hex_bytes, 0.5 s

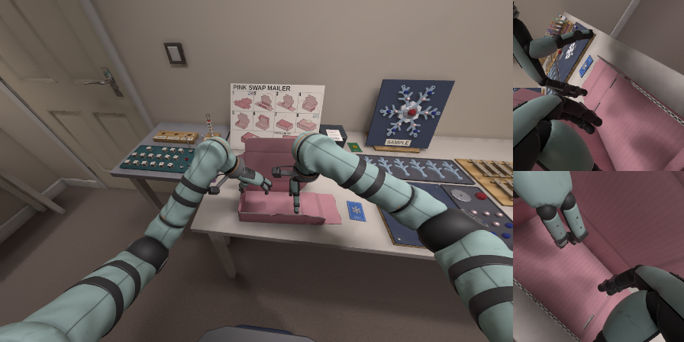R 106 431 300, -3 90 -43, 7 43 90, 81, tips 13 -11 103, 18 88 104, 4 96 104. L -15 446 352, 1 98 21, -100 0 4, 67, tips 13 1 104, 17 -79 106, 3 -79 106. Base. Camera 534, -1 71 71, 100 2 0

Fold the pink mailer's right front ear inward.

7F57F97E880080080001080080080080080080080B7F48037EE6CD80780F84D8642AC800800800800800800800800800800800800
